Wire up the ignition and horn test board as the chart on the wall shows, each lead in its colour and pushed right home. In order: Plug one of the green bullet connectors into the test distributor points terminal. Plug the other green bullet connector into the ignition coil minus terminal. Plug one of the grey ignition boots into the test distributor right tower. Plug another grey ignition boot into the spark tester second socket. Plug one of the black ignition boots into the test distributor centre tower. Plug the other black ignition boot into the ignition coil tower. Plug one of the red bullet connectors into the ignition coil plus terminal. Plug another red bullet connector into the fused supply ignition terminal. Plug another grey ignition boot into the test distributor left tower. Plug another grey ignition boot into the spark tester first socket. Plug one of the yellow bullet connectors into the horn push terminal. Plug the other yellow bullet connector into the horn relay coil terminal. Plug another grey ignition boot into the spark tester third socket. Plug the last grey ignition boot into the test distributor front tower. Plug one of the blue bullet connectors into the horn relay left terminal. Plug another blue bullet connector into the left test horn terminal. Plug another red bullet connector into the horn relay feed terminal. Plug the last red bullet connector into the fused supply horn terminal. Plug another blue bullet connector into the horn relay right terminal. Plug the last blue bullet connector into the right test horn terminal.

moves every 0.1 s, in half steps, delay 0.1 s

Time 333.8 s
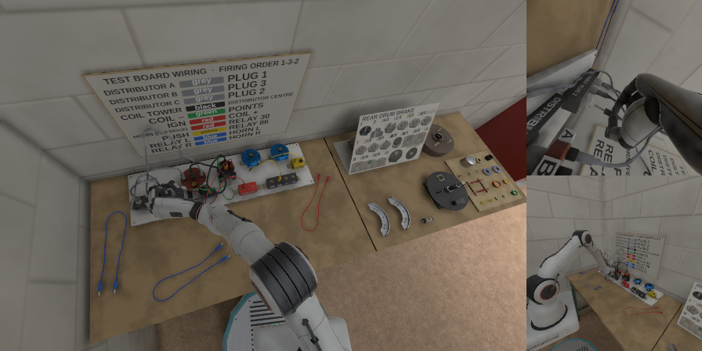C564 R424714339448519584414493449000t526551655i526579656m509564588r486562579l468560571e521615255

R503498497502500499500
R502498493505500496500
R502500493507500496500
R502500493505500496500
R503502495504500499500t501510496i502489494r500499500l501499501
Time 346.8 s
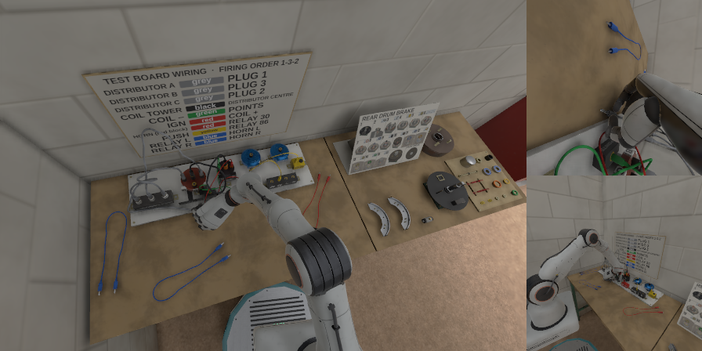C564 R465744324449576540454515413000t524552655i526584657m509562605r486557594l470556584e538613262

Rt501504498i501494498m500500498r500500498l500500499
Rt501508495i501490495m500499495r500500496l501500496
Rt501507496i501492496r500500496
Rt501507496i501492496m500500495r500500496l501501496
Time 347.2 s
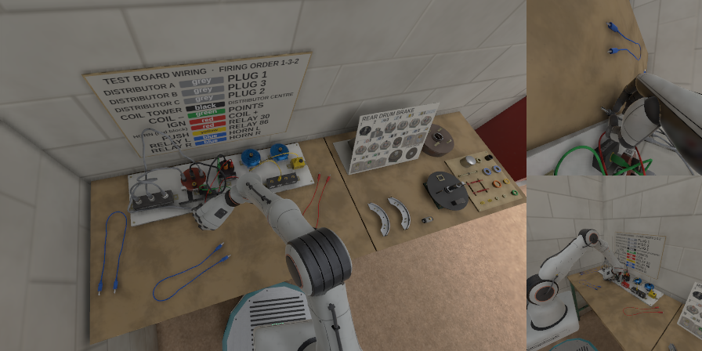C564 R465744324449576540454515413000t524553654i526582656m509562602r486557591l470556582e538613262

Rt501508497m500500495r500500496l501501496
Rt501508496i502491496r500501496
Rt501509496m500500496r500501496l500501497
Ri502490496m500500496r500501496l500501497
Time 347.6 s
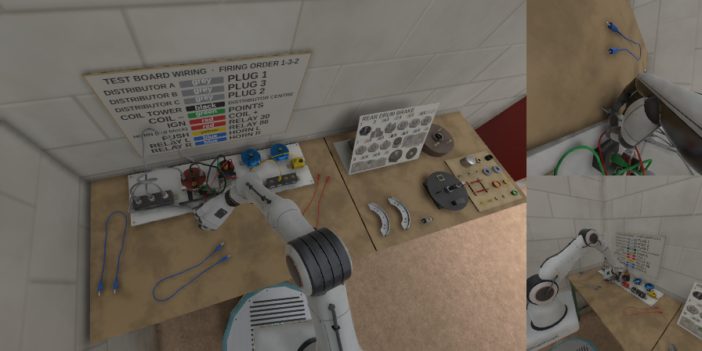C564 R465744324449576540454515413000t525553654i526582656m509561596r486558586l470557577e538613262

R503500497t501510495i502490495m500501496r500501496l500501497
R506500492
R507500490t502511495i502489495m500501497r499502498l500501498
R509500487
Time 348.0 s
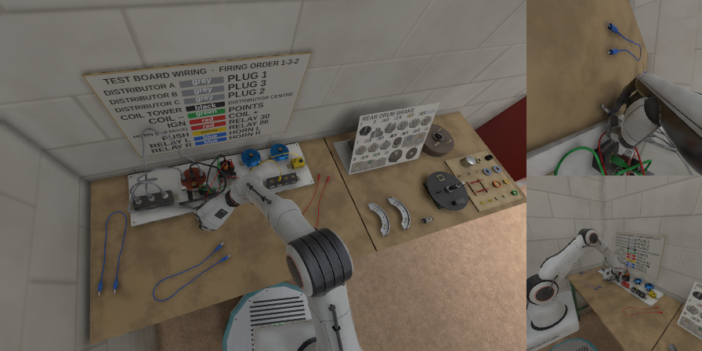C564 R465743323449576541454516413000t524553654i526581656m510563592r486559582l470558574e538613262

R511502487m500501498r499502498l500501499
R511504488498498501500
R511506488
R511506488497500503500
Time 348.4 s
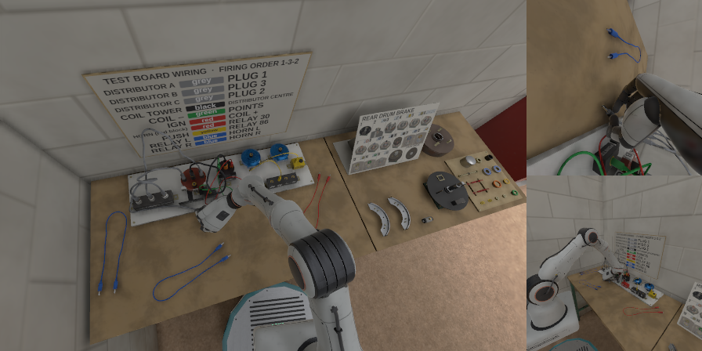C564 R467743321448576540454515412000t523553655i527580656m510564590r485561580l469559573e538612261

R500498500500500500500
R497500503
R498500501500500500500
Rt502513494i501490495r500501499
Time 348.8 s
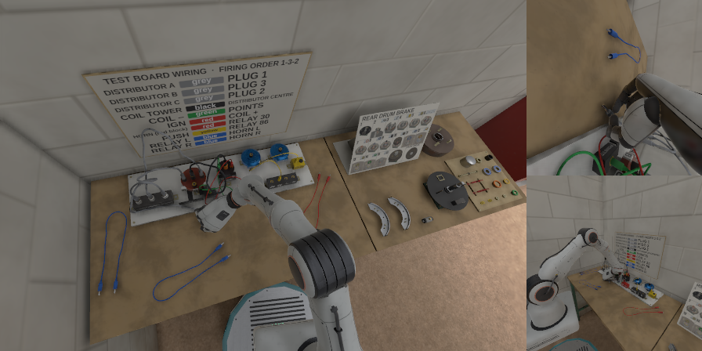C564 R467743321448576540455515412000t523553655i527580656m510564590r485561580l469559573e538612261

hold
hold
R501498498
hold
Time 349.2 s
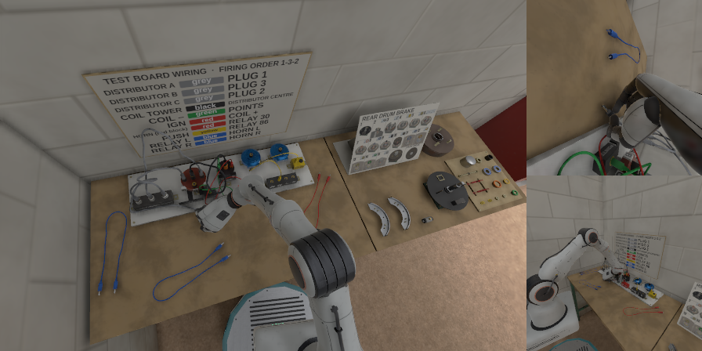C564 R467743321448576539455514412000t523553655i526580656m510564590r486561580l469559573e539612261

hold
hold
R502498499
hold
hold
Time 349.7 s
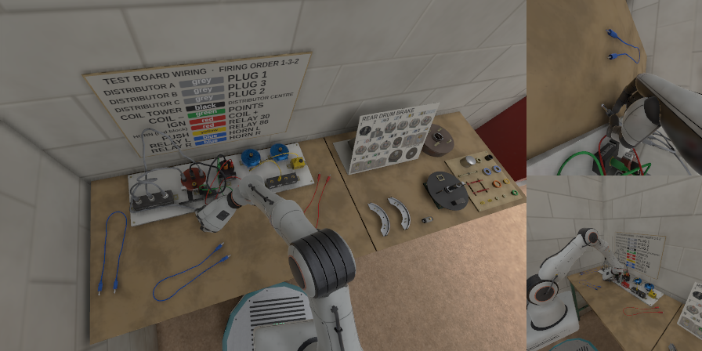C564 R467743321448576539455514412000t523554655i526580656m510564590r486561580l469559573e539612261

R501498498
Rt503511494
Rt501505498i501496498
Rt500499500i500501500
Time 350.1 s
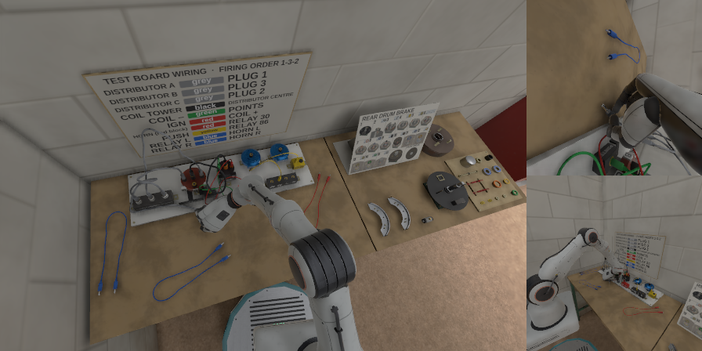C564 R467743321448576539455514412000t523554655i526580656m510564590r486561580l469559573e539611261

Rr501500500l499500500
Rt500498500i500502500
Rt500497500i500503500
Rt501493500i499507500m500499506r499499502l501500502
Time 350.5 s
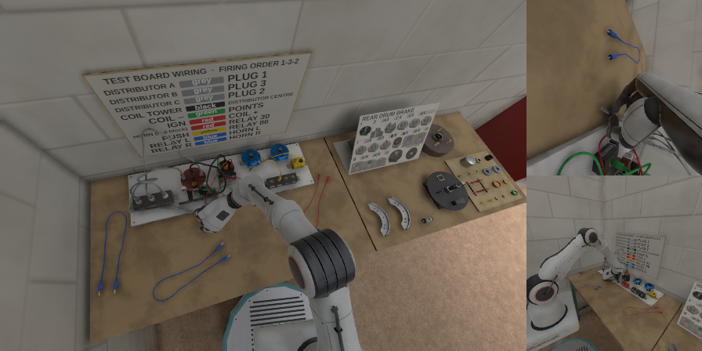C564 R467743321448576539454514412000t523553655i526581656m510564590r486561580l468559573e539612261

Rt501493500m500498510r500495505l502496505
Ri499504501m499498511r499497509l502497509
Rm499500508r500499505l501499505
Rm500500503r500500503l500500504
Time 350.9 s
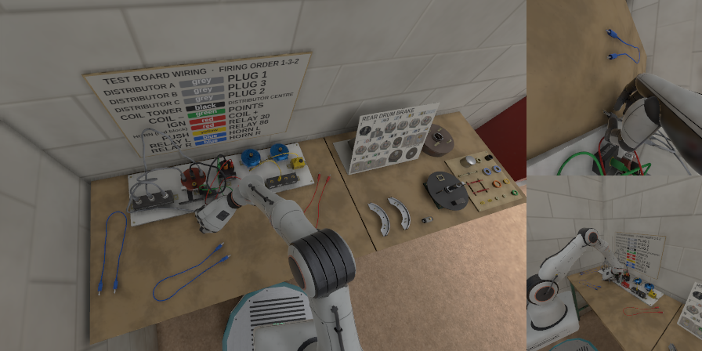C564 R467743321448576539454514412008t524545655i525588656m509561599r486557586l469556578e539612261

R502500499m500500503r500500503l500500502
R500502500m500500503l501499504
R502504499498504501500r500500503l501500502
R503502497497510503500r500500503l501500502
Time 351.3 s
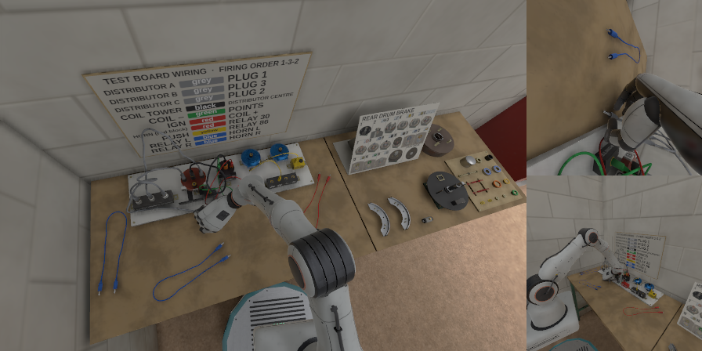C564 R467744321448576539454514412009t524545655i525589657m509561604r486558590l469556583e538612262

R505500496497514503500
R504500499497514503500
R502502499497508503500
R501504498
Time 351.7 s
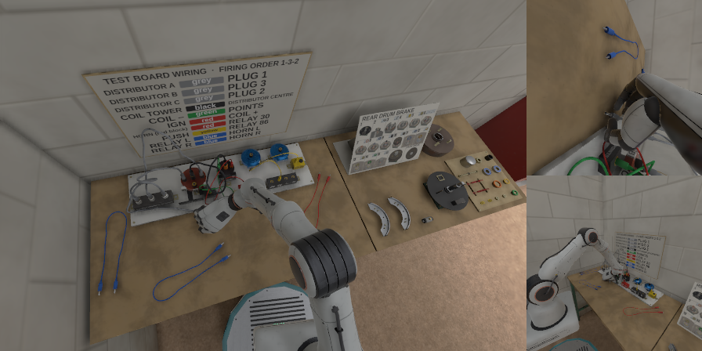C564 R467744322451576542446511416009t524545655i525589657m509561605r486558593l470556585e539611261

R501504498
R501504498
hold
R502498499
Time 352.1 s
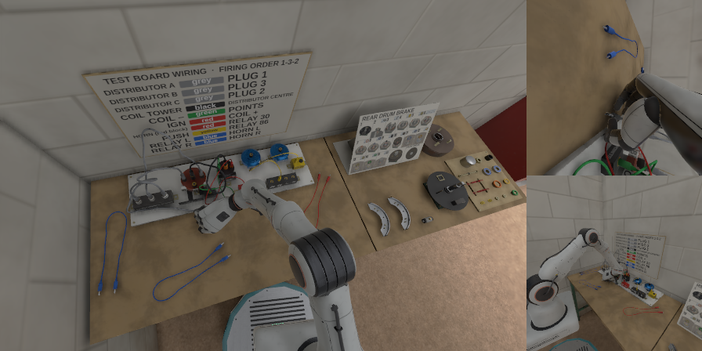C564 R467745321450576542446510417009t524545655i525588656m509561605r486558593l470556585e539612262

hold
Ri500501500
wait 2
R503498497
Rt500505500i500496501
hold
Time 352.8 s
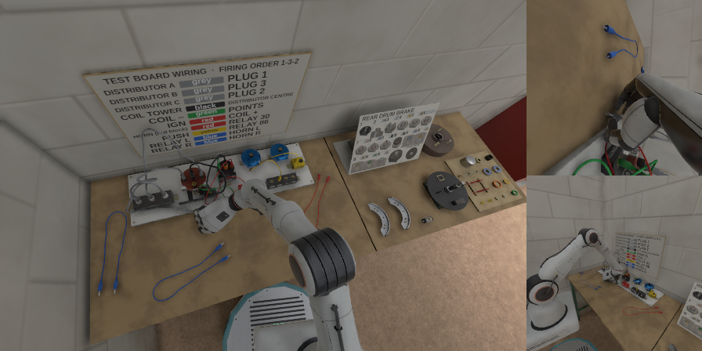C564 R467745321450576541446510417009t524545655i525589656m509561605r486558593l470556585e539612262

Ri500495500
Rt501503500i501494500
Ri501494500
Rt500503500i501494500
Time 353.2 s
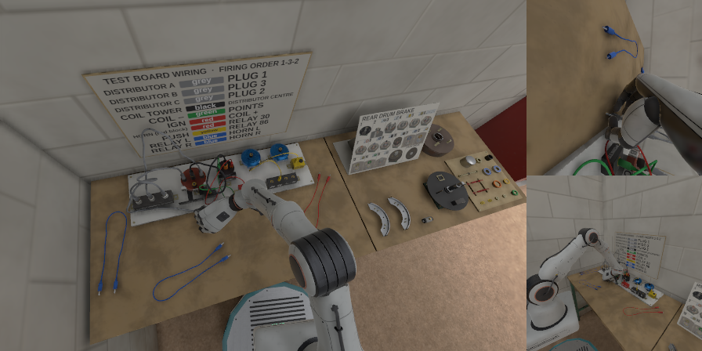C564 R467745321450576541446510417002t524550655i525584657m509561605r486558593l470556585e539612262

Rt500500499i500498499
Rt501505497i501495497m500500498r500500498l500500498
Rt502509494i502491494m500500495r500500496l501500496
Rt501509496i501492496r500500496
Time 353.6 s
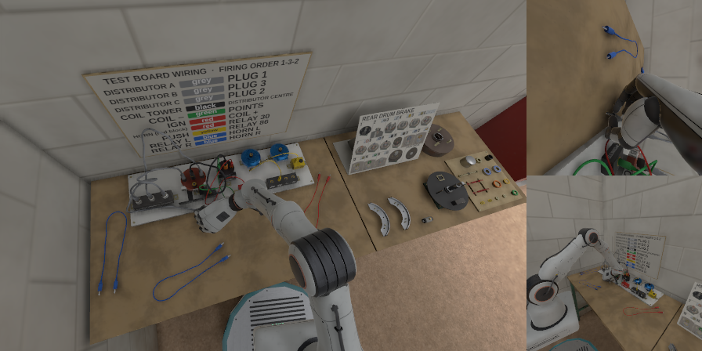C564 R467745321450576541446510417000t524550655i526581657m509561605r486558593l470556584e539612262

Rt500505498i500496498m500500495r500500496l501501496
Rm500500496r500500496l501501496
Rm500500496r500501496
Rt501504497m500500496r500501496l500501497
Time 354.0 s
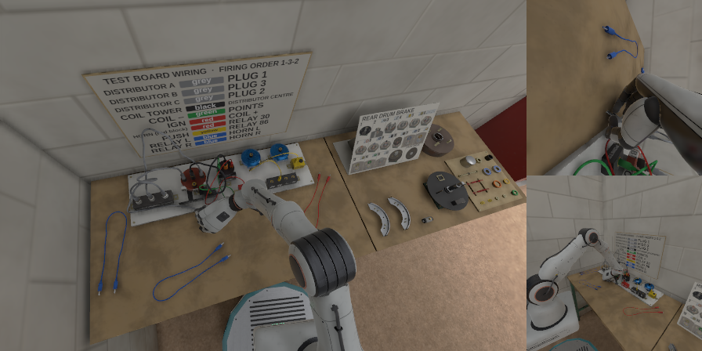C564 R467745321450576541446510417000t524550655i526581656m509562598r486557587l470557579e539612262

Rm500500496r499501496l500501497
Rm500500496r499501496l500501497
Rm500501496l500501497
R504498499r500502498
